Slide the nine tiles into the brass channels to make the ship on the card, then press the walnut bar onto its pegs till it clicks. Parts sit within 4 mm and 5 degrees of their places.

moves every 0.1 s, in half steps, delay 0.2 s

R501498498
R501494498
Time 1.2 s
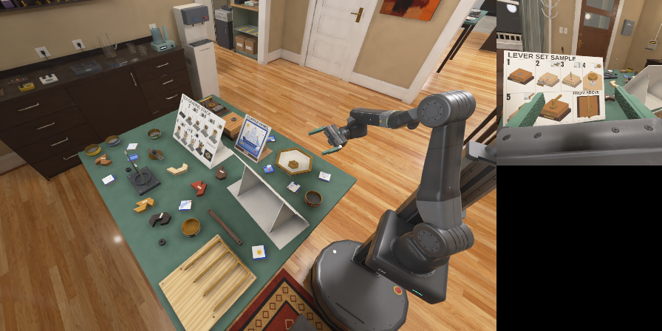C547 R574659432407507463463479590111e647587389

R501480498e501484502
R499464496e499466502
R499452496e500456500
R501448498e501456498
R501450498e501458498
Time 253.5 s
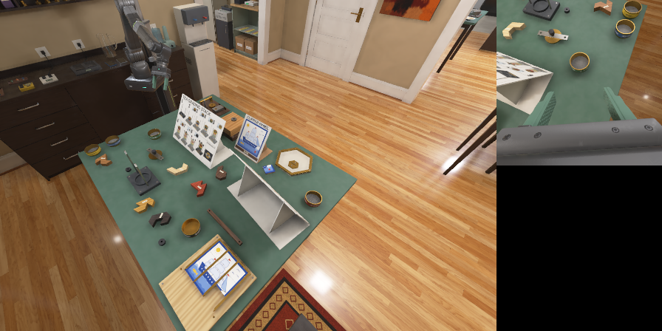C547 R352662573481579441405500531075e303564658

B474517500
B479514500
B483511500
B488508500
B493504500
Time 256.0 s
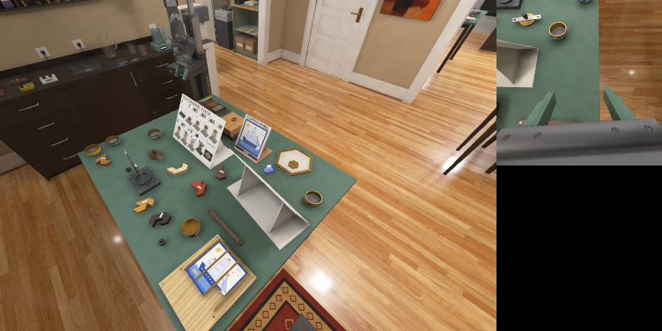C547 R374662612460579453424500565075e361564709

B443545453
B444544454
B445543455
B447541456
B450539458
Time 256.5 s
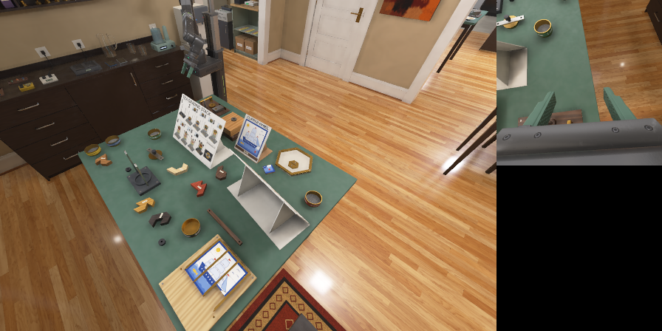C547 R382662622452579461437500578075e386564720

B453537461
B455535464
B458532466
B462529469
B466525473
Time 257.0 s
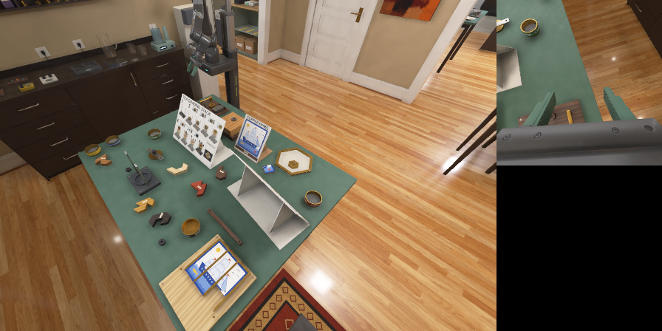C547 R389662629447579468449500586075e408564725

B470522476
B475519479
B480515483
B485511488
B490508492
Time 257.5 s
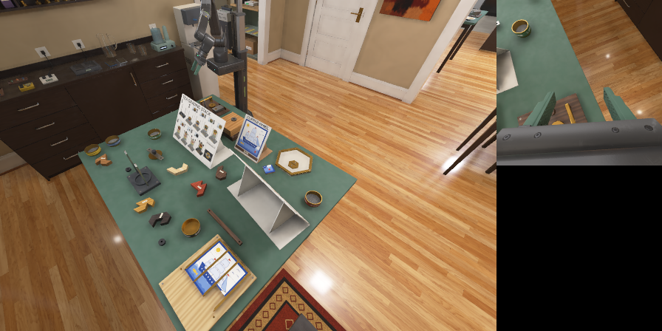C547 R394662632445579473457500590075e420564727

B495504496
B498502498
B498505499
B496510498
B493515497
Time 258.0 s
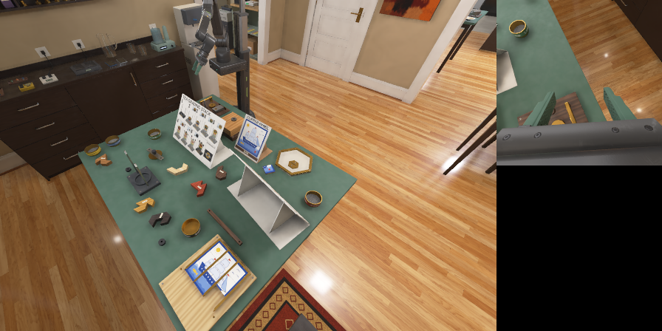C547 R394662633444579474458501591075e423564727

B491521495
B490526494
B489530493
B487534492
B484539491
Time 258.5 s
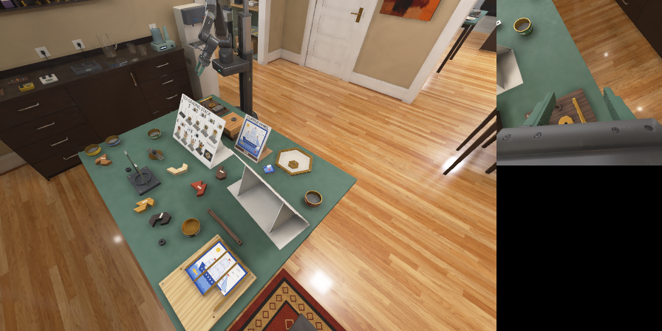C547 R402662626444579475460500592075e433564719

B482544490
B481548489
B480551488
B479554488
B478557487
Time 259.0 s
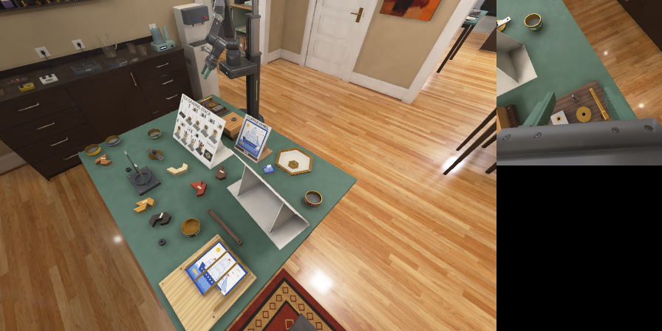C547 R417662612443579477464500593075e451564705

B477560486
B476563486
B475565485
B474566485
B473567485
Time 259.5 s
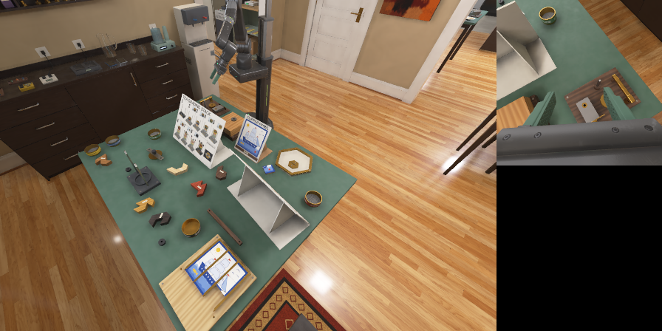C547 R436662593442579480468500595075e475564683

B473569484
B473570484
B473570484
B473569484
B474568484
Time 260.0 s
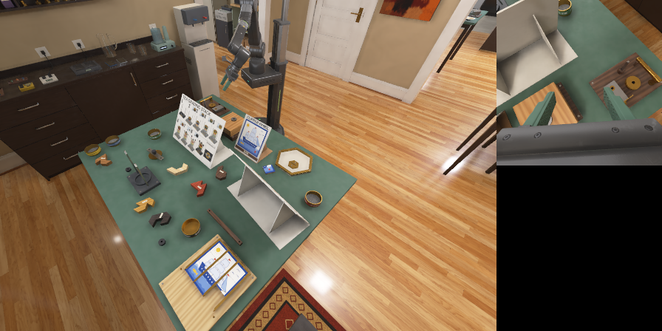C547 R456662570441579484474500597075e500564658

B474567485
B474566485
B475564485
B476562486
B477560486
